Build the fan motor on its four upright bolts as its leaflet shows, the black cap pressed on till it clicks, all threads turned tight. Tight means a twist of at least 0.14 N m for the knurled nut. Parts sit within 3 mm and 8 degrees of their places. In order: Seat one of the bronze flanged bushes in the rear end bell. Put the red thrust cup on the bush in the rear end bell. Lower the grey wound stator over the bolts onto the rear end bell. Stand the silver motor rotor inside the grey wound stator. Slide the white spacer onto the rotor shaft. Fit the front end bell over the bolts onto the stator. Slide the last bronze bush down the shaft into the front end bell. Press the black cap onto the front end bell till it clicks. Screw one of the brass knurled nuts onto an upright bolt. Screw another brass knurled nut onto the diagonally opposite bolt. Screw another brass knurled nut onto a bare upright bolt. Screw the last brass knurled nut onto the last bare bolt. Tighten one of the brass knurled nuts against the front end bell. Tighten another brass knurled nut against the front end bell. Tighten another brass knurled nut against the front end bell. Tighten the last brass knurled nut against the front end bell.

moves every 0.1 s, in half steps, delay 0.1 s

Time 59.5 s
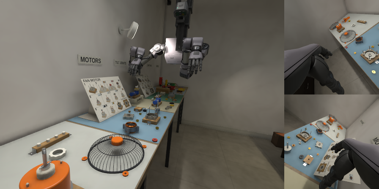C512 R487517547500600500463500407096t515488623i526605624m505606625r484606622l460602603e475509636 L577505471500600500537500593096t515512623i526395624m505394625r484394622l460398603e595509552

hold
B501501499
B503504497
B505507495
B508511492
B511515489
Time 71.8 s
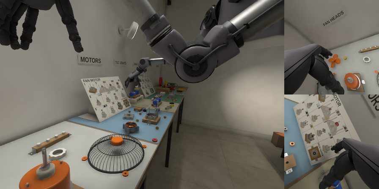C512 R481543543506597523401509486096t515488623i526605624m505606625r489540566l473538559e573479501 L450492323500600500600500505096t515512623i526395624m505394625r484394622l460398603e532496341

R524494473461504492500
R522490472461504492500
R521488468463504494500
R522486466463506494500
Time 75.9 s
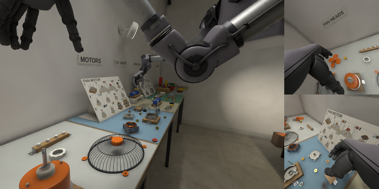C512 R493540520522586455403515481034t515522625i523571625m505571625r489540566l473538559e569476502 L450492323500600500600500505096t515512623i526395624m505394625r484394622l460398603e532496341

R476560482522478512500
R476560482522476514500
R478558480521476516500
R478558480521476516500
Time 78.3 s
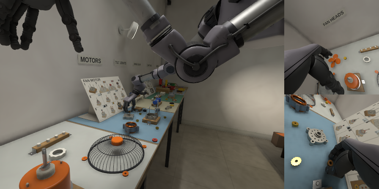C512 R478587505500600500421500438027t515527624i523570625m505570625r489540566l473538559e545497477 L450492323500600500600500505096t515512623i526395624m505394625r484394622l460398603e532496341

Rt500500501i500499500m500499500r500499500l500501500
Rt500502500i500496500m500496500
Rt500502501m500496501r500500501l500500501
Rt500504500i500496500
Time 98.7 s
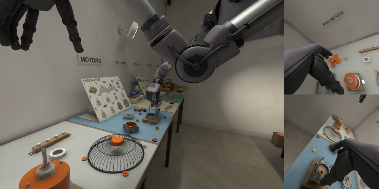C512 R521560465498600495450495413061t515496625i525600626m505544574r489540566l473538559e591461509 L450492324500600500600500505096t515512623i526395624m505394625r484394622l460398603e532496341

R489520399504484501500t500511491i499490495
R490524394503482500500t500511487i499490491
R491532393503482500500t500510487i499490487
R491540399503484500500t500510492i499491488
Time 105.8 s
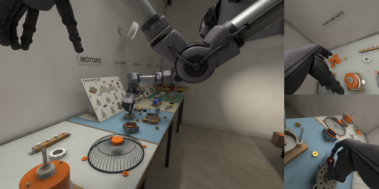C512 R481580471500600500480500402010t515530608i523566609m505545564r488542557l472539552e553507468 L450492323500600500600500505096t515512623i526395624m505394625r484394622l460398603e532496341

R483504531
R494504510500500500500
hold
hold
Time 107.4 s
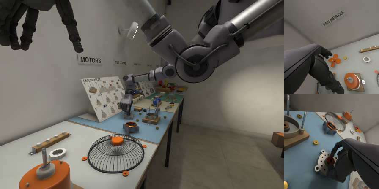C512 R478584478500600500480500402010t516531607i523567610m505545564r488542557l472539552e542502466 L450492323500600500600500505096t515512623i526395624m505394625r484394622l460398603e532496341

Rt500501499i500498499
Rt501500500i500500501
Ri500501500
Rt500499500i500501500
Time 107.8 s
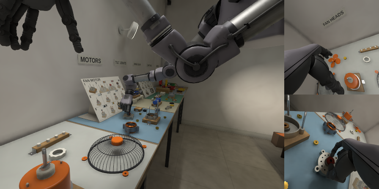C512 R478584478500600500480500402010t515530607i523567610m505545564r488542557l472539552e542502466 L450492323500600500600500505096t515512623i526395624m505394625r484394622l460398603e532496341

Ri500502500
Rt500498500i500502500
Rt500494501i501505500
Rt500493502i500503500m500499505r500499504l500499503
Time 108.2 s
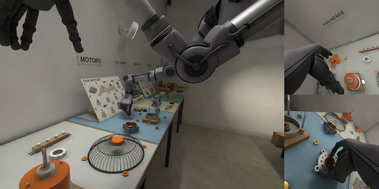C512 R478584478500600500480500402013t516529607i523569610m505545564r488542557l472539552e542502466 L450492323500600500600500505096t515512623i526395624m505394625r484394622l460398603e532496341

Rt500494501m500500506r500498506l500499505
Rt500496500m500500506r500498506l500498505
Rm500500505r500499505l500499504
hold
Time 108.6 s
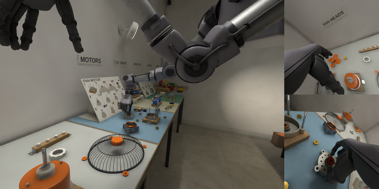C512 R478584478500600500480500402021t516522608i523572610m505544571r489540563l473538557e542502466 L450492323500600500600500505096t515512623i526395624m505394625r484394622l460398603e532496341

hold
Rm500500501l500500501
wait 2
R500488500
R499472501
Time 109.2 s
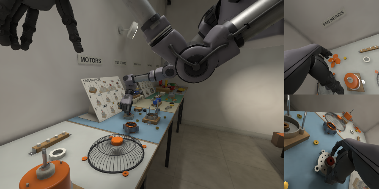C512 R478584478500600500480500402022t516521608i523572610m505544574r489540566l473538560e542502466 L450492323500600500600500505096t515512623i526395624m505394625r484394622l460398603e532496341

R498460509497500500500
R495456514494500500500
R494460516494500500500
R494468513496500502500
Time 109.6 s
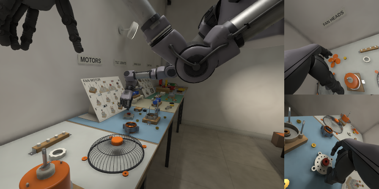C512 R477575480500600498480498402022t516521608i523572610m505544574r489540566l473538560e546502470 L450492323500600500600500505096t515512623i526395624m505394625r484394622l460398603e532496341

R496482507497500500500
hold
hold
hold
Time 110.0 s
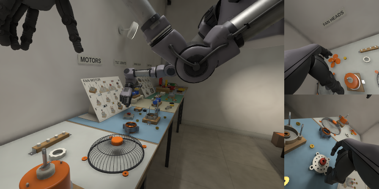C512 R476572481499600496480496402022t516521608i523572610m505544574r489540566l473538560e545500472 L450492323500600500600500505096t515512623i526395624m505394625r484394622l460398603e532496341

hold
Rt500498504i500504505m500500505
Rt499490512i501514513m500504522
Rt499477515i502526514m500526543
Rt500473510i502525508m500551544
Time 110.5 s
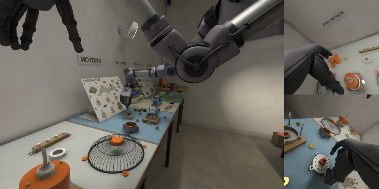C512 R476572481500600496480496402034t515515617i524582620m505544589r489540566l473538560e545500472 L450492323500600500600500505096t515512623i526395624m505394625r484394622l460398603e532496341

Rt501478503i502518501m500556527
Rm500536507
Rt500495500m500518500
Rt500498500
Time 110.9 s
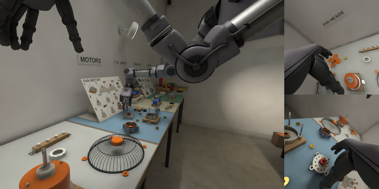C512 R476572481500600496480496402096t515489623i526606624m505602625r489540566l473538560e545500472 L450492323500600500600500505096t515512623i526395624m505394625r484394622l460398603e532496341

Rm500503500
hold
Rt500502501i499495501m500498500
R501502501t500505501i499491501m500495500
R501502501499500501500t500508501i499489501m500492500
Rt500511501i499490500m500490500
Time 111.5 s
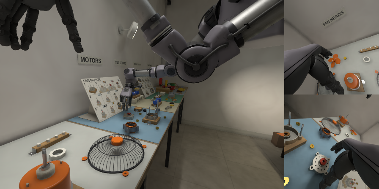C512 R476572481499600496480496402096t515489623i526602625m505605625r489540566l473538560e545500472 L450492323500600500600500505096t515512623i526395624m505394625r484394622l460398603e532496341

Rt500511501i499490500m500489500
Rt500508500i499490500m500489500
Ri499489500m500489500
Rt499502498i499489500m500489500
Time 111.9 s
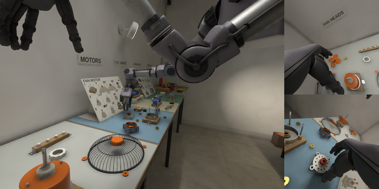C512 R477572481499600496480496402071t516503626i524587625m505591625r489540566l473538560e546500472 L450492323500600500600500505096t515512623i526395624m505394625r484394622l460398603e532496341

Rt499505499i499490500m500489500
Rt500508500i500495500m500489500
Rt500510500i500497500m500495500
Rt500511500m500496500
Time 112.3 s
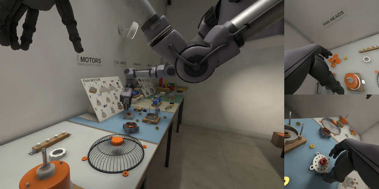C512 R477572481499600496480496402053t515508624i523575626m505577625r489540566l473538560e546500472 L450492323500600500600500505096t515512623i526395624m505394625r484394622l460398603e532496341

Rt500501500i500498500m500499500
Rt500504499i500496499m500496499r500500498l500500498
Rt500501500i500499500m500499500r500500501l500501500
Rt500505500i500501500r500500501l500500501
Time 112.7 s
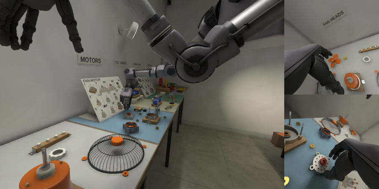C512 R477572481499600496480496402041t515516624i523572625m505572625r489540565l473538559e546500472 L450492323500600500600500505096t515512623i526395624m505394625r484394622l460398603e532496341

Ri500499500m500499500r500500501l500500501
Rt500501500i500501500m500501500
Rt500501500
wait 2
R508512488
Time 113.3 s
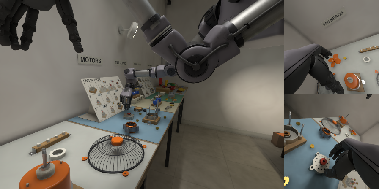C512 R477572481499600496480496402039t515520624i523573625m505573625r489540566l473538560e546500472 L450492323500600500600500505096t515512623i526395624m505394625r484394622l460398603e532496341

R514524478
R516530479
R508528488t500501500i500499500m500499500
R501528496
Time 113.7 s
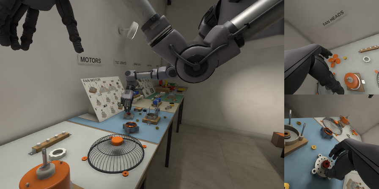C512 R479576478499600496480496402038t515520624i523573625m505573625r489540566l473538560e548503471 L450492323500600500600500505096t515512623i526395624m505394625r484394622l460398603e532496341

R500526497t500504500i500498500m500498500l500500499
R501516499t500501500i500499500m500499500l500499500
Rm500501500l500499500
Rt500504500i500498500m500498500l500500499
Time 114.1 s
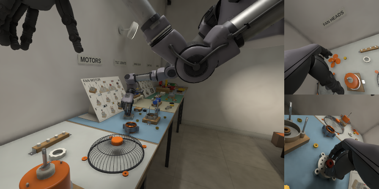C512 R479582477499600496480495402034t515522624i523572625m505572625r489540566l473538559e546503468 L450492323500600500600500505096t515512623i526395624m505394625r484394622l460398603e532496341

Rt500501500i500499500m500499500l500501500
Rt500504500i500496500m500496500
Rt500504500i500495500m500496500l500500501
Rm500496500
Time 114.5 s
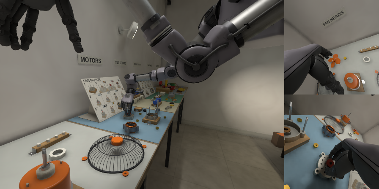C512 R479581477499600496480496402032t515524624i523570625m505571625r489540566l473538559e546503468 L450492323500600500600500505096t515512623i526395624m505394625r484394622l460398603e532496341

Rt500504500i500495500m500496500
Rt500504500i500495500m500496500
Rt500499500i500498500m500495500
Rt500502500m500499500
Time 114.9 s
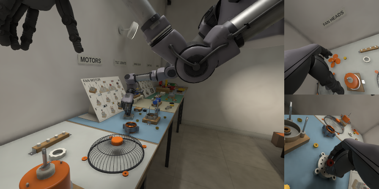C512 R479581477499600496480496402023t515528625i522565626m505566625r489540566l473538560e546503469 L450492323500600500600500505096t515512623i526395624m505394625r484394622l460398603e532496341

Rt501508498i500497499m500499499r500500499l500500499
Rt501512497i500496499m500498499r500500497l500500497
Rt501509498i500497499
Rt500508498i500495499m500496499r500500497l500500497
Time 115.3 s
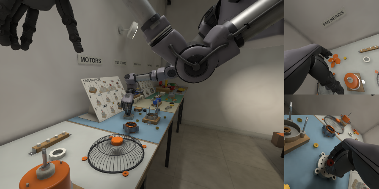C512 R479581477499600496480496402021t515529624i522564625m505565625r489540564l473538558e546503469 L450492323500600500600500505096t515512623i526395624m505394625r484394622l460398603e532496341

Rm500495498r500500497l500500498
Rt501508498l500500498
Rt501509498r500500497l500500498
R500498500r500501497l500501498
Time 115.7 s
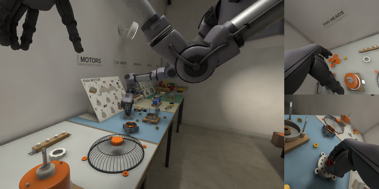C512 R479581477499600496480496402021t515529624i522564626m505565625r489540561l473538555e546503469 L450492323500600500600500505096t515512623i526395624m505394625r484394622l460398603e532496341

R503480500l500501498
R508462500500502500500r500501498l500501498
R532452497500510500500
R556448488499516499500t501511497i500494498m500495498r500501498l500501498
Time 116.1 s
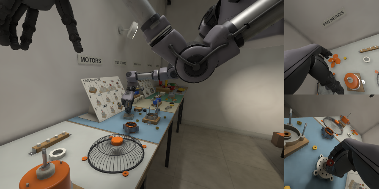C512 R480576477498600496479496402021t515529624i522564626m505565625r488541558l473539552e550504471 L450492323500600500600500505096t515512623i526395624m505394625r484394622l460398603e532496341

R578448481499520499500
R588446479500524500500r500501499l500501499
R598452477497526500500r500501499
R599464476497526500500l500501500
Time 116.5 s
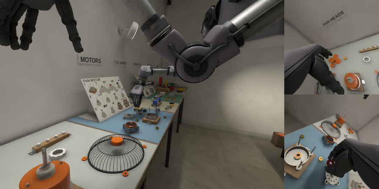C512 R497564473498600498463497407020t515529624i522563625m505565625r488542556l472540551e578499487 L450492323500600500600500505096t515512623i526395624m505394625r484394622l460398603e532496341

R592478475497526500500
R584488478497524500500
R560504484497516500500
R532520488497508500500
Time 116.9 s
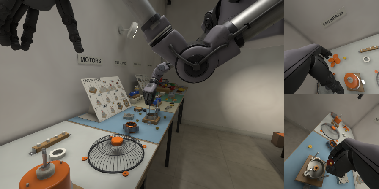C512 R517560469498600497448496415020t515529624i522563625m505565625r488543555l472540551e593469506 L450492323500600500600500505096t515512623i526395624m505394625r484394622l460398603e532496341

R512532495
R504540498500502500500
R499542501
R500542500
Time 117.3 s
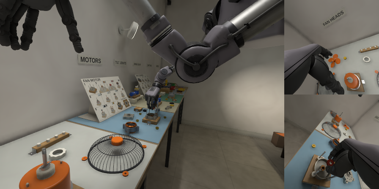C512 R519567467498600496445495417020t515529624i522563625m505565625r488543555l472540551e598475503 L450492323500600500600500505096t515512623i526395624m505394625r484394622l460398603e532496341

R500532500
hold
hold
hold
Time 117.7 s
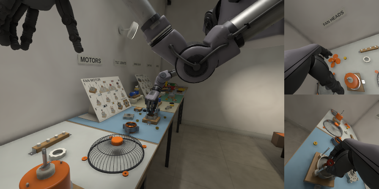C512 R519573467498600496445495417020t515529624i522563625m505565625r488543555l472540551e601485497 L450492323500600500600500505096t515512623i526395624m505394625r484394622l460398603e532496341

R500502500
R500512500496500502500
R501522501495500503500
R503524500495500503500
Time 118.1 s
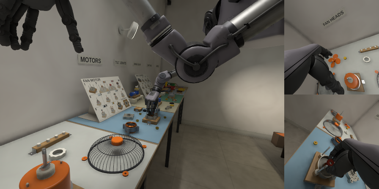C512 R519574468497600494445494417020t515529624i522563625m505565625r488543555l472540551e601486497 L450492323500600500600500505096t515512623i526395624m505394625r484394622l460398603e532496341

R501520499
R500516500
R500514500
hold
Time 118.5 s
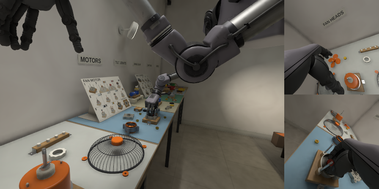C512 R519579467496600493445491417020t515529624i522563625m505565625r488543555l472540551e602490493 L450492323500600500600500505096t515512623i526395624m505394625r484394622l460398603e532496341

hold
hold
Rt501506499i500497499m500497499
Rt499500500i500500501m500499500
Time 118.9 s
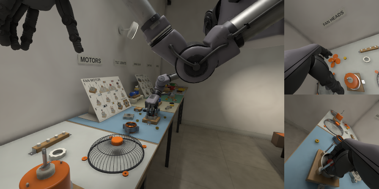C512 R520579467496600493445492417020t515529624i522563625m505564625r488543555l472540551e602491493 L450492323500600500600500505096t515512623i526395624m505394625r484394622l460398603e532496341

Rt500499500i500501500m500501500
hold
Rt501500500i500501500m500502500
Rt500499500i500502500
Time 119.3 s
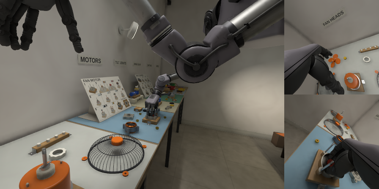C512 R520579467496600493445492417023t515527624i522565625m505565625r488543555l472540551e602491493 L450492323500600500600500505096t515512623i526395624m505394625r484394622l460398603e532496341

Rt500497500i500504500m500505500
Rm500505500
Rm500505500
Rm500505501
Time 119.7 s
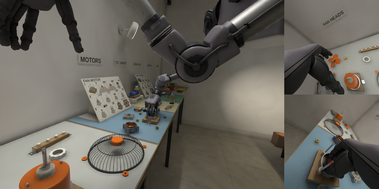C512 R520579467496600493445492417028t515526624i522569625m505568624r488543555l472540551e602491493 L450492323500600500600500505096t515512623i526395624m505394625r484394622l460398603e532496341

Rt500497500m500505501
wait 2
R499482501t500496500m500505502
R499458501
R500436503t500499500i500501500m500500501r500499503l500499502
R501422501t500501500m500497500r500499505l501498505
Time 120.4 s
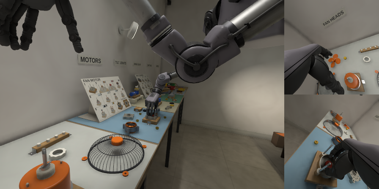C512 R519575467496600493445492417033t515522624i522569625m505573626r488543555l472540551e601486497 L450492323500600500600500505096t515512623i526395624m505394625r484394622l460398603e532496341

R500432500r500499505l501497506
R499452499r500499506l500498505
R500478497r500499505l500499504
Rr500499505
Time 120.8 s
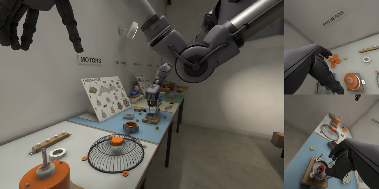C512 R520561468496600493445492417032t515523624i522570626m505570626r488541561l473537557e590460509 L450492323500600500600500505096t515512623i526395624m505394625r484394622l460398603e532496341

R501500499
hold
hold
R491482495500494500500
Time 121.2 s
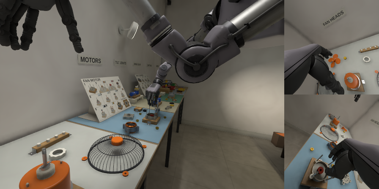C512 R520560467496600493445492417032t515523624i522570626m505570626r489540566l473537559e588457510 L450492323500600500600500505096t515512623i526395624m505394625r484394622l460398603e532496341

R481462488500490500500
R468440485500484500500
R465430482500480500500
R468440485500482500500
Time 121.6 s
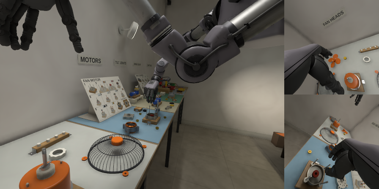C512 R516553465496600493451492413032t515523624i522570626m505570626r489540566l473537559e577446511 L450492323500600500600500505096t515512623i526395624m505394625r484394622l460398603e532496341

R479458487499488499500
R494480492499494499500
hold
R500498500
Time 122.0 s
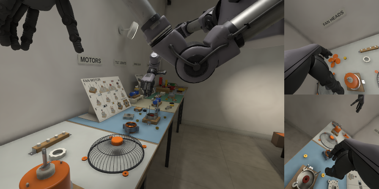C512 R511543463497600493460492409032t515523624i522570626m505570626r489540566l473537559e567434510 L450492323500600500600500505096t515512623i526395624m505394625r484394622l460398603e532496341

hold
hold
B499501500
B494508500
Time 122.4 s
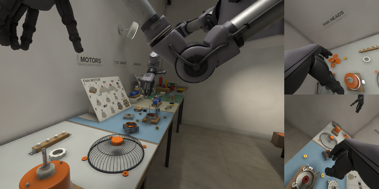C512 R511543463497600492460492409032t515523624i522570626m505570626r489540566l473537559e566434510 L450492323500600500600500505096t515512623i526395624m505394625r484394622l460398603e532496341

B486520499
B478531498
B474535498
B476532499
